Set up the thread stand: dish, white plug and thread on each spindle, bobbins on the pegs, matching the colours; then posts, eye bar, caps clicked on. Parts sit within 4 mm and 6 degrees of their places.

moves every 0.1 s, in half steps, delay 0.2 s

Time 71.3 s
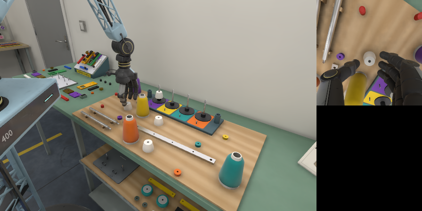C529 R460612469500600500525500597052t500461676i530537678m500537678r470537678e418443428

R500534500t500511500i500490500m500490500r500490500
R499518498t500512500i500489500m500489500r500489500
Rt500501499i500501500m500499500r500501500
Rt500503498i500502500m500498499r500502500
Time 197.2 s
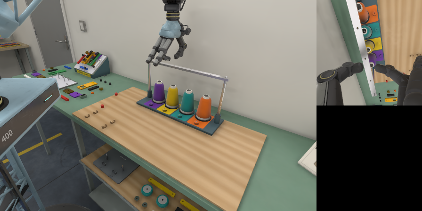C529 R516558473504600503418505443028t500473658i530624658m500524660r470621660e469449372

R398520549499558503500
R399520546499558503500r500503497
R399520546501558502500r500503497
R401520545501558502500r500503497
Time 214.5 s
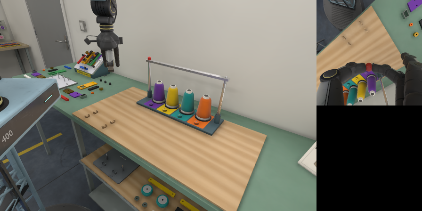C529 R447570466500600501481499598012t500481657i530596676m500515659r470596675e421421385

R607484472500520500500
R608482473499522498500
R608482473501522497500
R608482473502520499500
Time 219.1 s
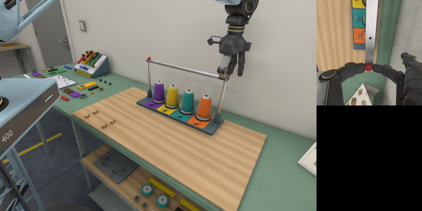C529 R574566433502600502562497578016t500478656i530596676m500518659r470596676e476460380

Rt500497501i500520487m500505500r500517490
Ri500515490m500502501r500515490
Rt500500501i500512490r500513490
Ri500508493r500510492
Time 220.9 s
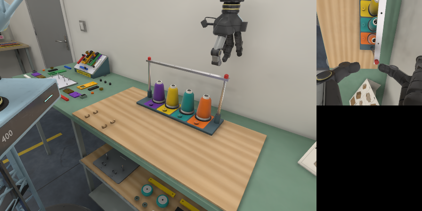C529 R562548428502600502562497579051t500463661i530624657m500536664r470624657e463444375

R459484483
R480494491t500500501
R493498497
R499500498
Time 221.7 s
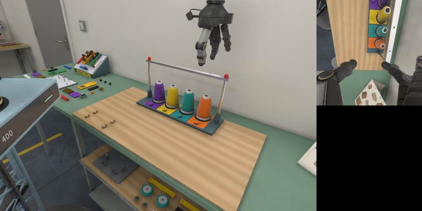C529 R549542423502600502562497579070t500453674i530625657m500546676r470624657e451434370

hold
hold
hold
hold
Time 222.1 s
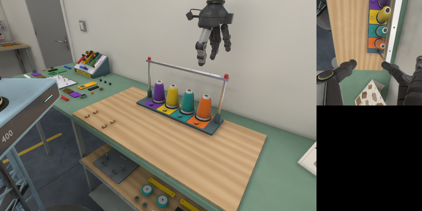C529 R549542423502600502562497579070t500452674i530625657m500546676r470624657e451434370

hold
hold
hold
hold
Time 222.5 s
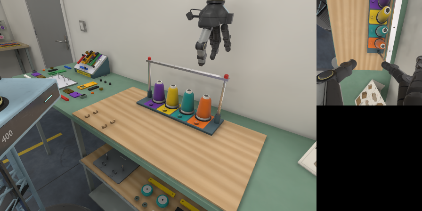C529 R549542423502600502562497579070t500452674i530625657m500546676r470624657e451434370

done
